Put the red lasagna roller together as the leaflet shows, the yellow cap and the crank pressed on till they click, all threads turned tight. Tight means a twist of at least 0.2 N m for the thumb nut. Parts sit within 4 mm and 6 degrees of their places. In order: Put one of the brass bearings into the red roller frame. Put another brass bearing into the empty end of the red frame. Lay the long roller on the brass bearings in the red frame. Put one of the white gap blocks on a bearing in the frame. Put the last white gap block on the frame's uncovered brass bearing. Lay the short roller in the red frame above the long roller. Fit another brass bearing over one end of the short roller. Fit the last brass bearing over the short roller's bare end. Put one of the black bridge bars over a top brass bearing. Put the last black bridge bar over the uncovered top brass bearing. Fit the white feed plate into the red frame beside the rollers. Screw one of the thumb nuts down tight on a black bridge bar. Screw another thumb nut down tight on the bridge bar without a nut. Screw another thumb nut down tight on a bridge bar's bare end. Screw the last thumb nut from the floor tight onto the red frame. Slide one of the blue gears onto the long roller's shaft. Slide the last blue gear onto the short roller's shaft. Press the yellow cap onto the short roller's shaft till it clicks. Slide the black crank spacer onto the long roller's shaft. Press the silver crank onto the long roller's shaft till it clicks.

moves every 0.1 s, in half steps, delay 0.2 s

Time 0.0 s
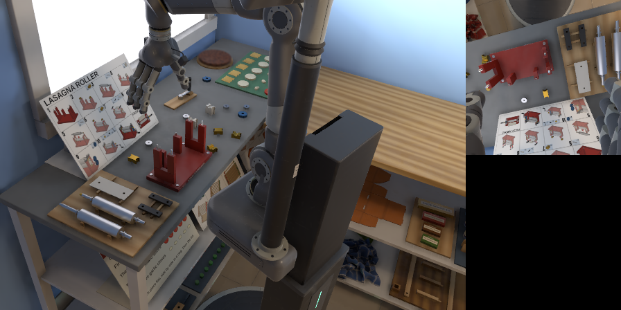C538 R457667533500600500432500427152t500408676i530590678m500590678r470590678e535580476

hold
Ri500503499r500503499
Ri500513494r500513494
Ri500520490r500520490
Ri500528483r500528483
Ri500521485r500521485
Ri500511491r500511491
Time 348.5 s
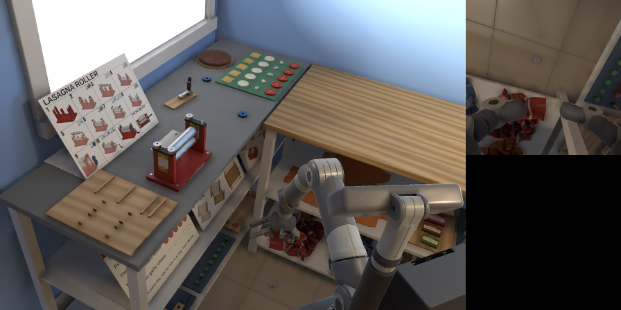C538 R576868573500599511402497520040t500467658i530622659m500531660r470624657e586720509

R500538500e500538500
R500538500e500538500
R500536500e500536500
R500534500e500534498
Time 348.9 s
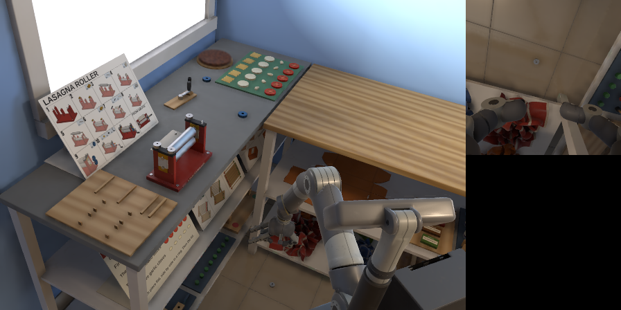C538 R576876573500599511402497520040t500467658i530622659m500531660r470624657e586728509

R500530500e501532496
R500524500e501526496
R500516500e500518498
R500510500e500510500
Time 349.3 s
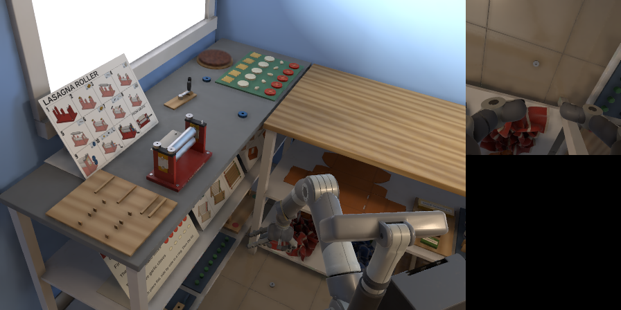C538 R576884573500599511402497520040t500467658i530622659m500531660r470624657e586735508

hold
hold
hold
hold
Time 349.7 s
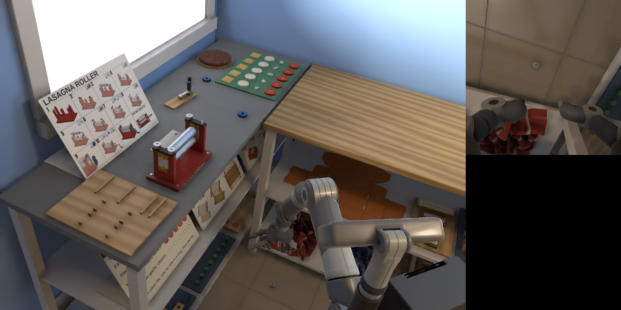C538 R576885573500599511402497520040t500467658i530622659m500531660r470624657e586736508

R500502500
R500510500e500510500
R500520500e500520498
R500530498e500530498
R500538500e500538500
R500546500e500544502
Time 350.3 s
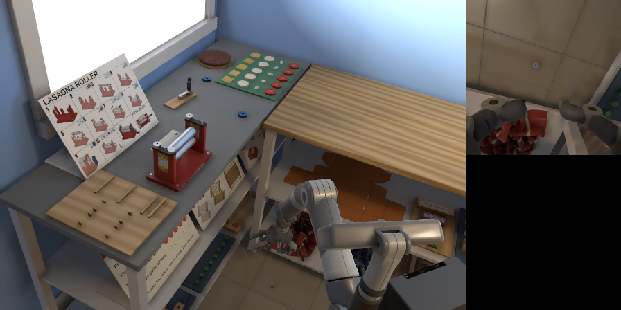C538 R576889573500599511402497520040t500467658i530622659m500531660r470624657e586741508

R500552500e499550504
R500550500e500548502
R500544500e500542500
R500538500e500540500
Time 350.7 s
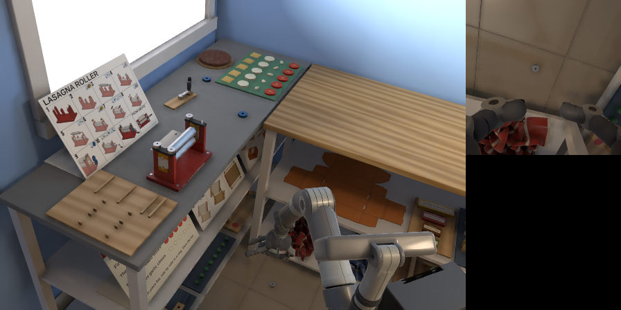C538 R576901573500599511402498520040t500467658i530622659m500531660r470624657e586751509

R500540500e500540500
R500538500e500538500
R500536500e500536500
R500536500e500536500
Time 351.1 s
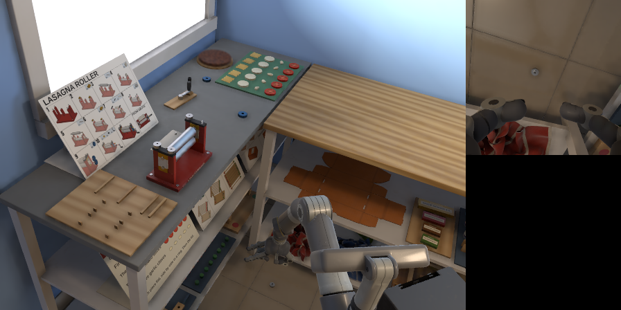C538 R576908573500599511402498520040t500467658i530622659m500531660r470624657e586760509

R500536500e500536500
R500536500e500536500
R500536500e500536500
R500536500e500536500
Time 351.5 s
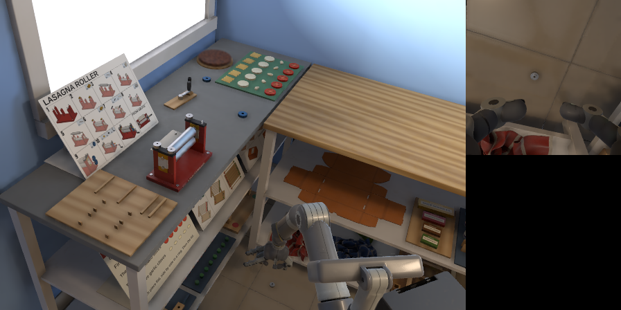C538 R576917573500599511402497520040t500467658i530622659m500531660r470624657e586768509

R500534500e500536498
R500540500e500540500
R500540500e500540500
R500540500e500540500
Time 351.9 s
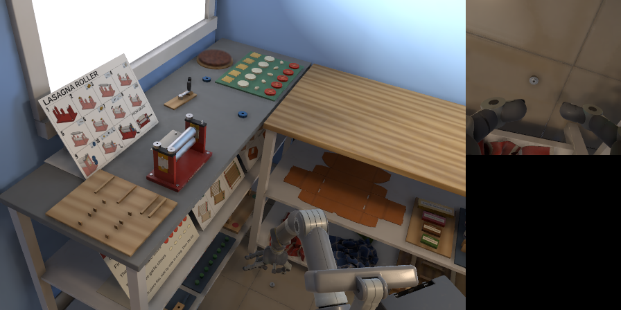C538 R576925573500599511402497520040t500467658i530622659m500531660r470624657e586777509

R500540500e500540500
R500540500e500540500
R500538500e500538500
R500536500e500536500
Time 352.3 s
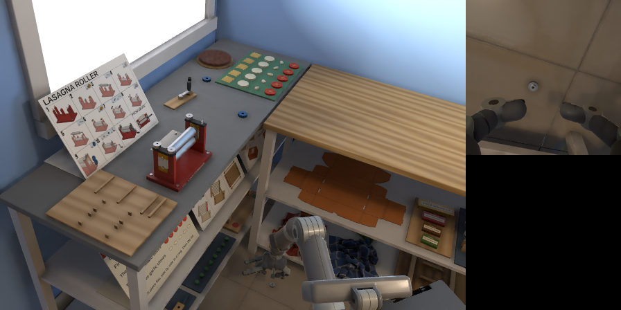C538 R576934573500599511402497520040t500467658i530622659m500531660r470624657e586786509

R500534500e500536500
R500530500e500532498
R500522500e501526496
R498512500e501514496
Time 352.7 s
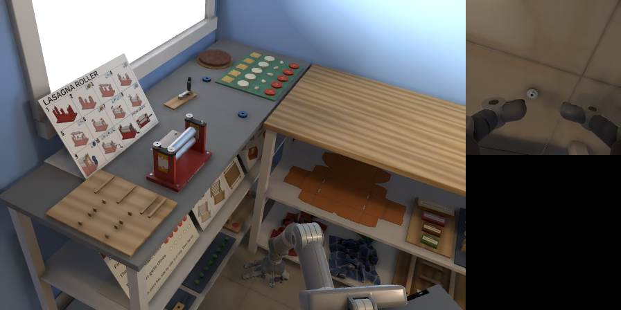C538 R576942573500599511402497520040t500467658i530622659m500531660r470624657e586793508

hold
R500500500
hold
hold
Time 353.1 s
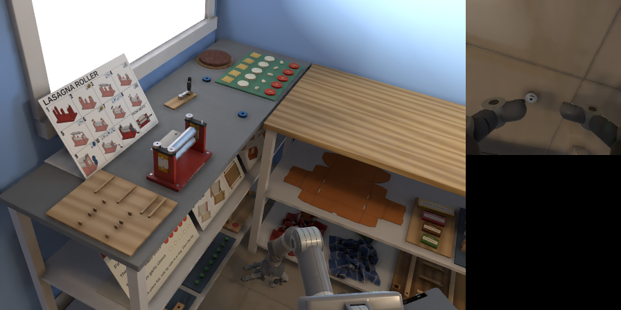C538 R576944573500599511402497520040t500467658i530622659m500531660r470624657e586795508

hold
R506514510504500501500t500502499i500502498m500498499
R514528519510498500500t500506498i500499500m500491497r500496504
R523544527516496499500t500503499i500502498m500496499r500500501
R526550532520496500500t500507498i500500499m500491497r500495504
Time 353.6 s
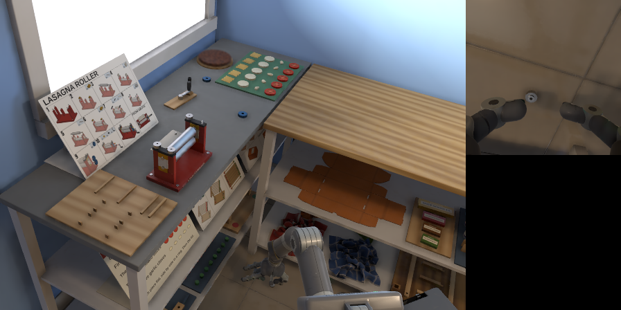C538 R577946574499599513402497519038t500468658i530622660m500530660r470624657e587798509

R523550527514498501500t500499501i500505496m500504502r500502498
R516544522508498502500t500498501m500504502
R509540516i500505496r500503497
R508532512i500505496r500505496
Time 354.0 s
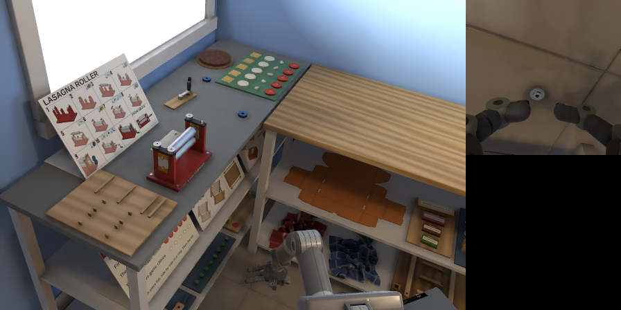C538 R581956581499597523402495517029t500472657i530619662m500525659r470620661e590806513

R503518505502500498500i500503497
Rr500503497
R500500500i500502498r500504496
hold
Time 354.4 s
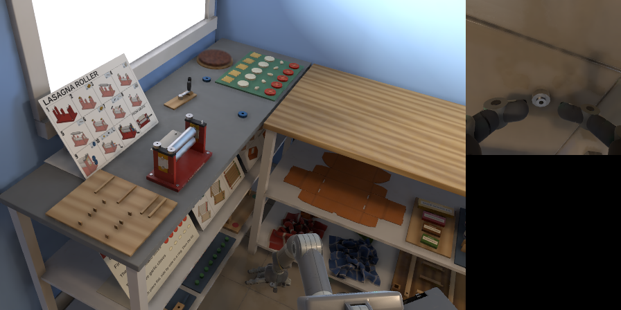C538 R582962583499597525401495516035t500470658i530623659m500528660r470622659e590811514

Ri500504496
hold
R500504502
R503510505
R503516505
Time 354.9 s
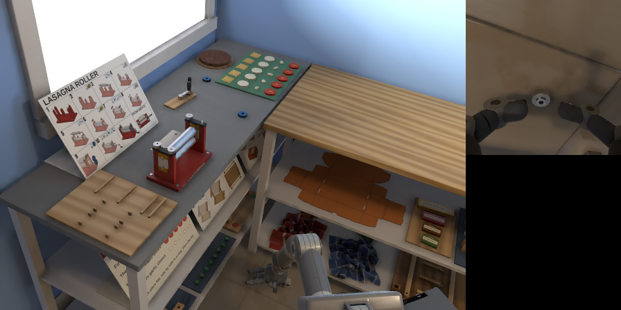C538 R583962583499597525401495516035t500469658i530622659m500528660r470621660e590811514

R501514504
R500512502
R500510500
R500506500
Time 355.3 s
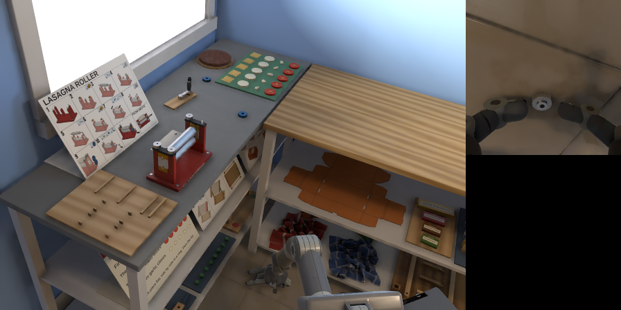C538 R583965584499597525401495516035t500469658i530622659m500528660r470621660e590814515

R500502500
hold
hold
hold
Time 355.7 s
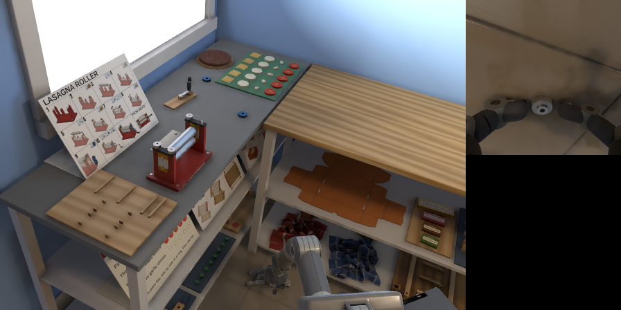C538 R583966584499597525401495516035t500469658i530622659m500528660r470621660e590815515

Rt500505500i500502498m500495500r500503497
hold
Rm500495500
Rt500503500i500503497m500495500
Rt500503500m500495500
Rt500503500m500495500
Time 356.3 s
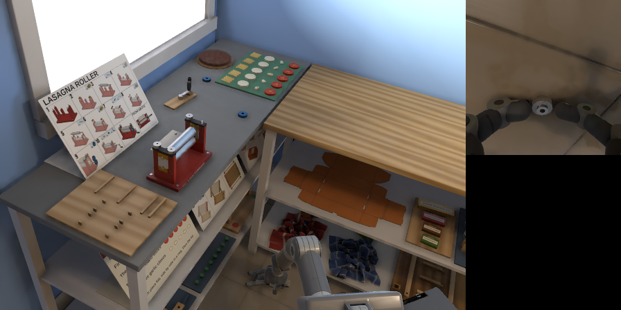C538 R583966584499597525401495516026t500474658i530621660m500523660r470620661e590815515

Rt500504500m500495500
Rt500500499m500498499
Rt500501498i500501499m500496497r500501499
Ri500497503r500497503
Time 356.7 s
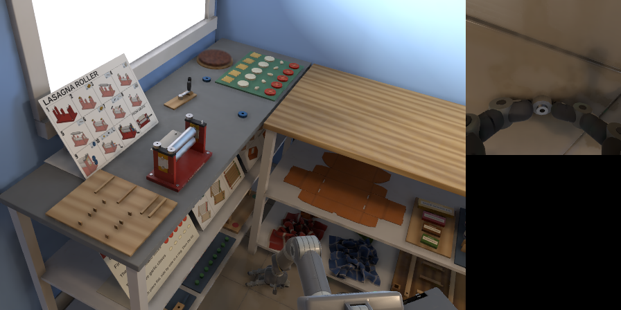C538 R583966584499597525401495516020t500476658i530621661m500519661r470620661e590815515

Rt500503499i500494504m500495498r500495504
Ri500494505r500495504
Ri500493505r500495503
R502502500500500500500t500504499i500492506r500496503
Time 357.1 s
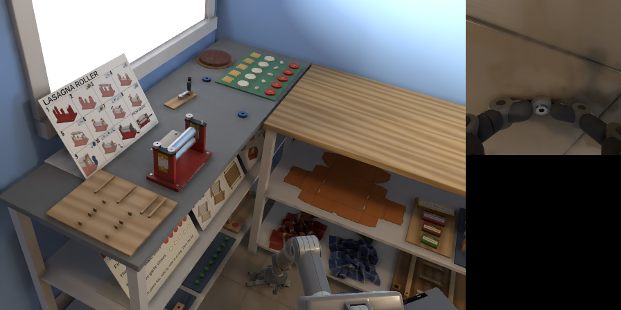C538 R583966584499597525401495516019t500476657i530617663m500517659r470616664e590815515

Rr500496502
Ri500493505m500496499r500495503
R499502496
R496500489r500494503
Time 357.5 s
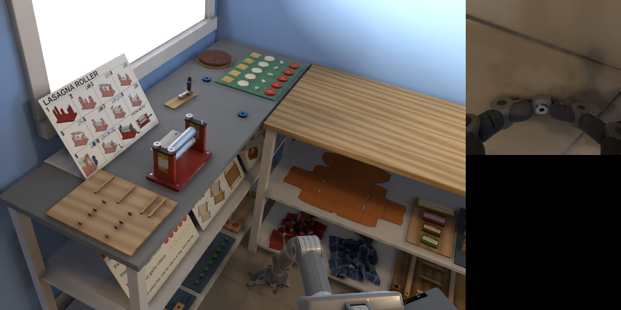C538 R583966584498597525401494516018t500476658i530615665m500517659r470610668e591815516

R492502480
R489504475i500495503m500495499r500495503
R487504473t500503499m500495498r500496502
R486504470
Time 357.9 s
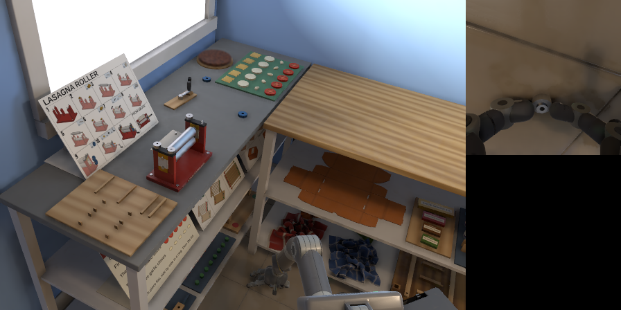C538 R582965581498597525402493516017t500477657i530612668m500517660r470603672e590813515

R486504468i500494504
R486504470
R486504470
R488506471
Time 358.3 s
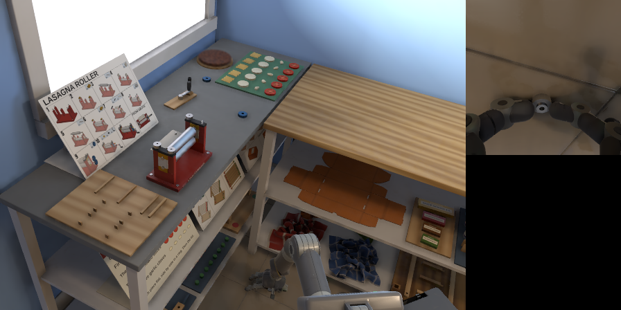C538 R579965576498597525402493517016t500477658i530610669m500517660r470600674e587810514

R488506471
R487506473
R490504479i500497502
R497506487
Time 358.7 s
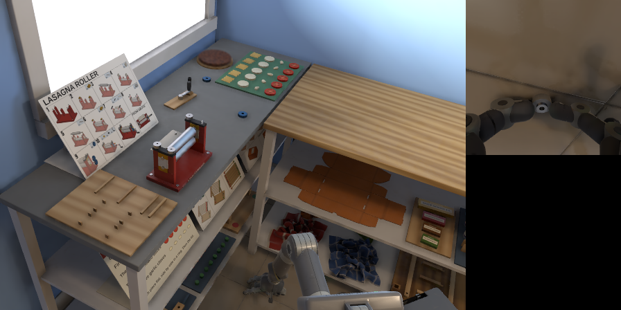C538 R576965570497597525402493517016t500477658i530609669m500517660r470600674e584808513

R499506494
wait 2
Rt500502499i500499501m500498499
R499504496t500501500i500499500m500499500
Rt500498500i500499500m500502500
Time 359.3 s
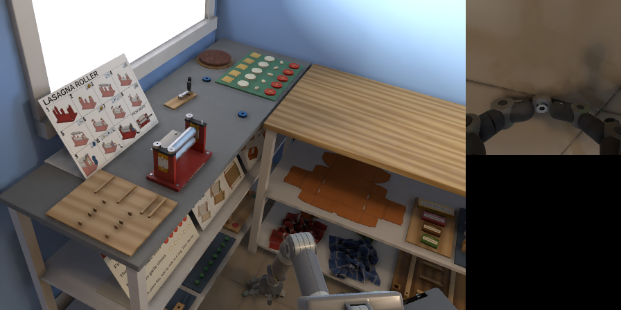C538 R575965569497597525402493517016t500477658i530609669m500517660r470600674e584808512

Rt500497500i500500499m500503500
Rt500495500i500499501m500505500
Rt500492500i500503498m500509500r500507496
Rt500494500i500509494m500509500r500515491
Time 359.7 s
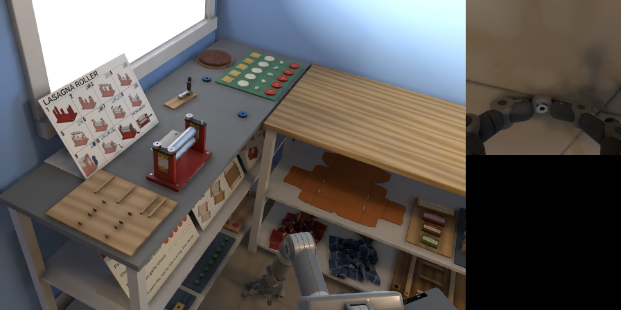C538 R575965568498597525402493517020t500475658i530610668m500519660r470600674e583808512

Ri500512491r500516490
Rt500499500i500512490r500514490
Ri500506495r500511492
Rr500508494
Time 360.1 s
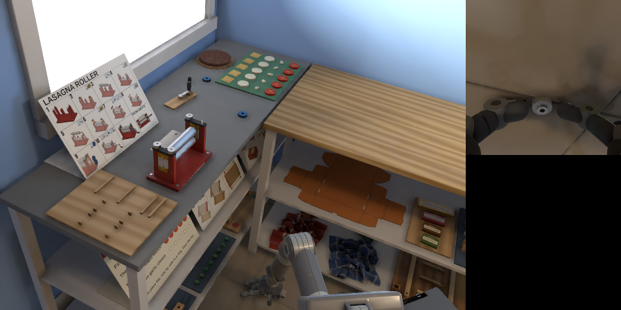C538 R575966568498597525401494516036t500469657i530622660m500528660r470616664e582808512

hold
Rr500501499
R500498500
hold
R500498500r500502498
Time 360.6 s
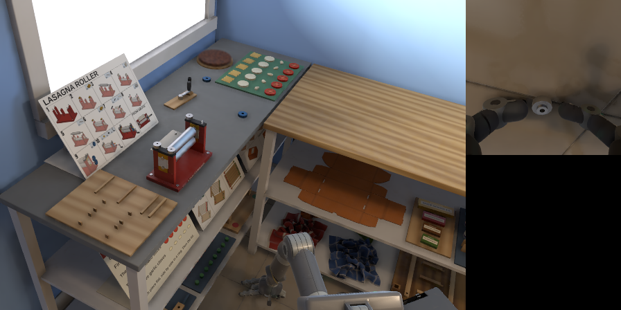C538 R575966568499597525401494516036t500469657i530625657m500529660r470624658e581808512

R500496500496500501500
R502490502492500500500r500503497
R502490502484500501500
R500494502475498501500
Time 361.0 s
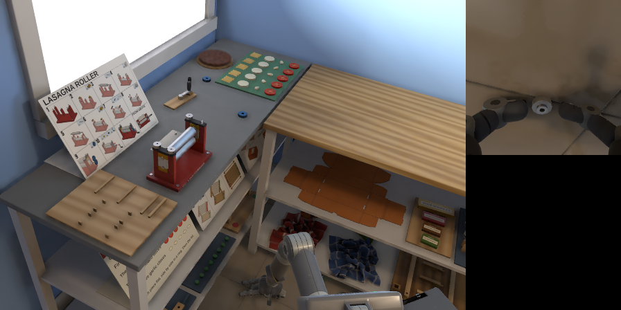C538 R576964568498598522401495516036t500469658i530625657m500529660r470622659e583807512

R502496502473498500500
R502496500475500501500
R500498502484500501500r500504496
R500500502492500500500
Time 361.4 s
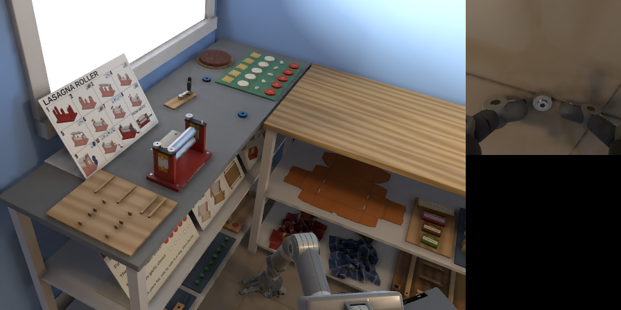C538 R576964568498600506401497516036t500469658i530625657m500529660r470622659e589810514

hold
hold
hold
R500506500
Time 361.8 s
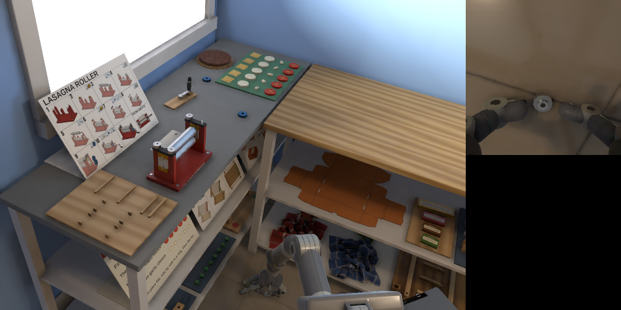C538 R576963568498600500401498516036t500469658i530625657m500529660r470622659e589812515

R498514500
R498516500
R500512500
R500508500
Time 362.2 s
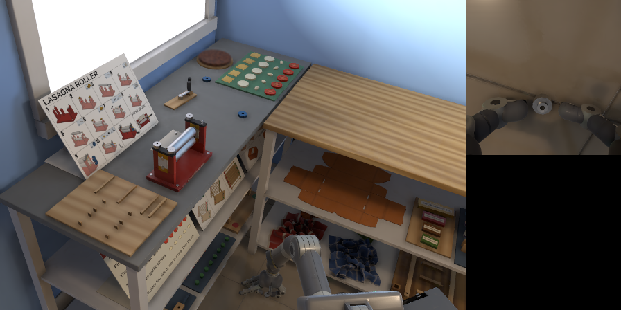C538 R575966568498600500401498516036t500469658i530625657m500529660r470622659e589814515

R500504500
R500502500
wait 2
Rt500505501m500495500r500502498
hold
Rm500495500
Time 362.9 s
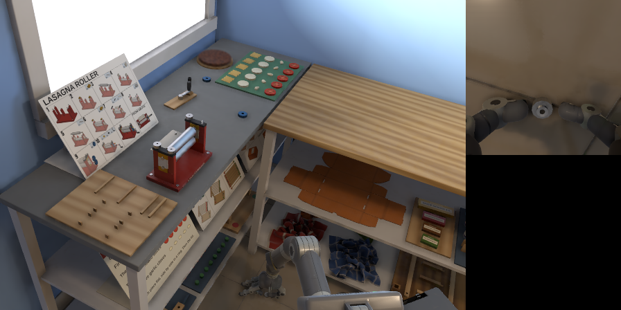C538 R575967568498600500401498516036t500469657i530625657m500529660r470622659e589815515

Rt500503500m500495500r500503497
Rt500503500m500495500
Rt500503500m500495500
Rt500504500m500495500
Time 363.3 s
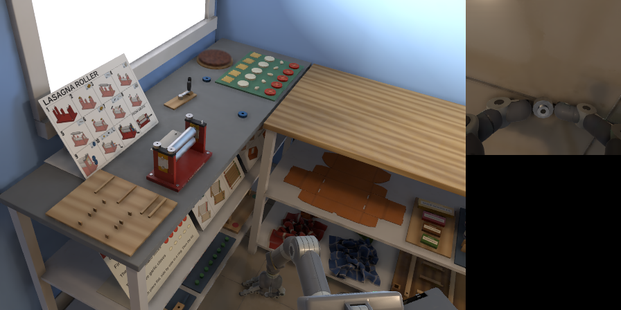C538 R576967568498600500401498516024t500474658i530625657m500521660r470621661e589815515

R498502500500500500500t500504500m500499500
Rt500501499m500498499
Rt500502498i500496503m500495497r500500499
Ri500493506r500496503
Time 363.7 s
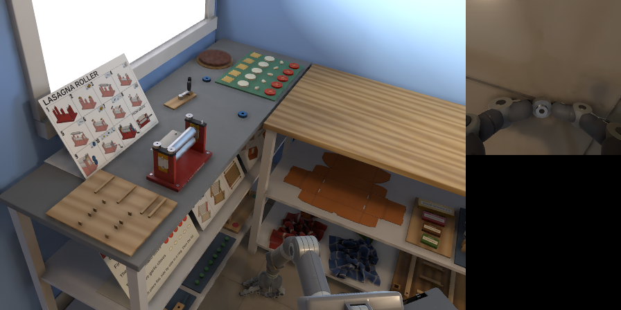C538 R576967568499600500401498516021t500475658i530625657m500519661r470620661e589815515

Rt500503499i500493506m500494498r500495504
Ri500492506r500496503
Ri500492506r500496503
R502502500i500492506r500496503
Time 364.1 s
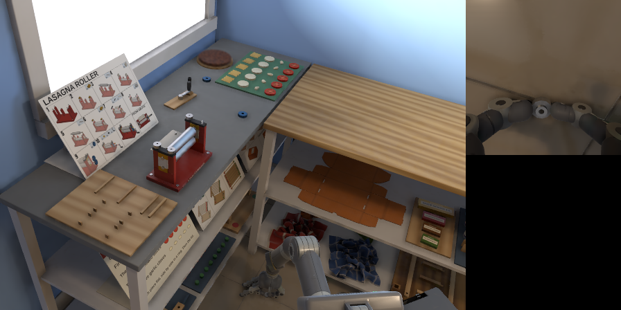C538 R575967568498600501401498516019t500475658i530617664m500518660r470615665e589815515

R504500501i500492505
R504498499
R502496498
R502494498i500492505r500499501
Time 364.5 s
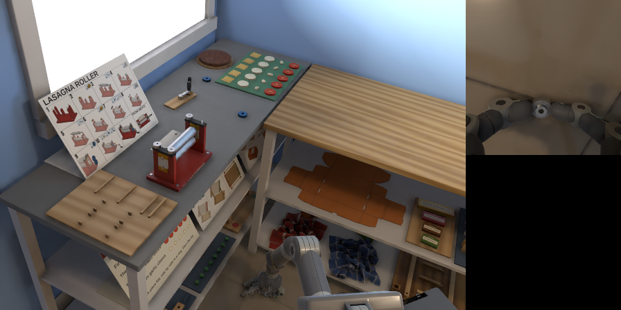C538 R575966568497600501401497516019t500475658i530612667m500518660r470612667e590814515

R500494498i500492505
R500496500
hold
hold
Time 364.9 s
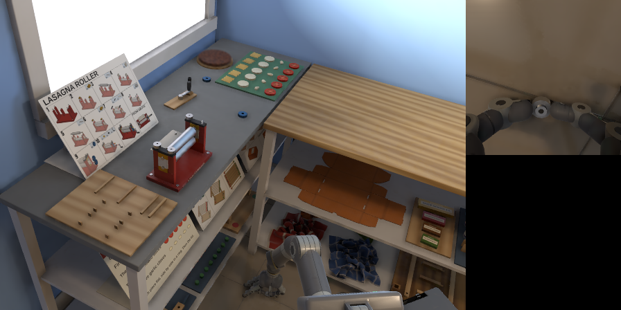C538 R575965568498600500401498516019t500475658i530605671m500518660r470610669e589813515

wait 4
R502502498
hold
hold
R500500500
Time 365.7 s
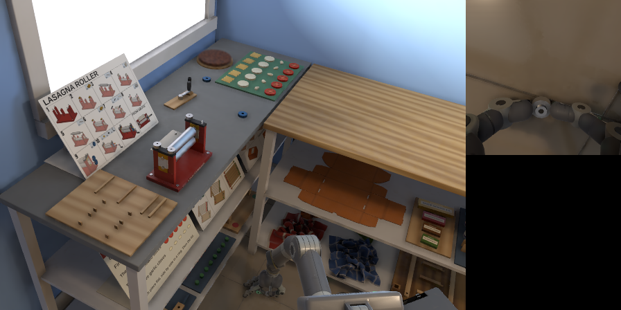C538 R576965568498600500401498516019t500475658i530605671m500518660r470611669e590813515

R498500498
R494500489
R490500479
R484498470
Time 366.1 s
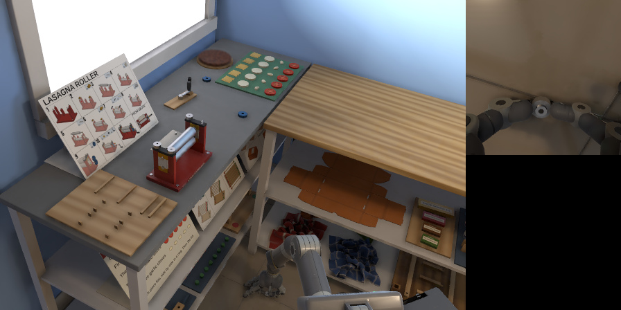C538 R575965567498600500401498516019t500475658i530604672m500518660r470611669e589813515

R480498461
R477498456
R477498454
R479498457
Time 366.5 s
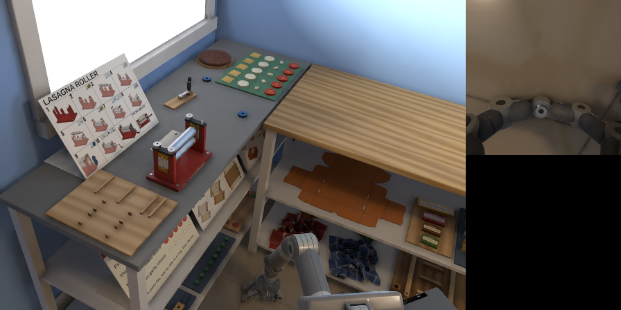C538 R570965558498600500401498516019t500475658i530603673m500518660r470611668e586809513

R479498457i500498501
R479498457
R479498457
R481498457
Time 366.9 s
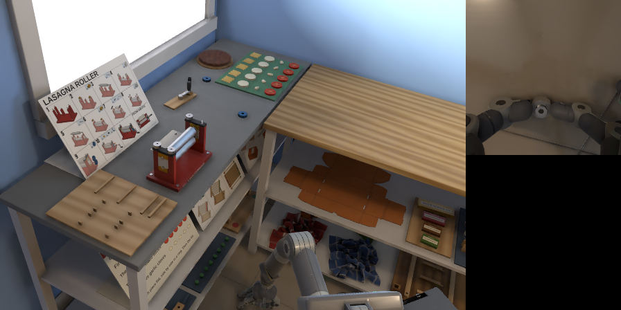C538 R566964549498600501401498516019t500475658i530601673m500518660r470611668e581805511

R480498461
R484498470
R489498477
R495498487
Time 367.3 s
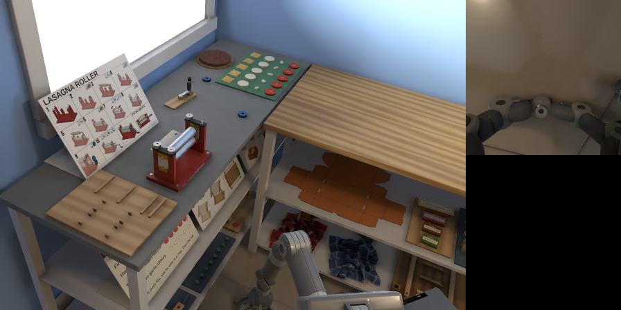C538 R562964540498600501401498516019t500475658i530601674m500518660r470611668e576802508

hold
R500500500
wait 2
R500496500
R500490500e492490498
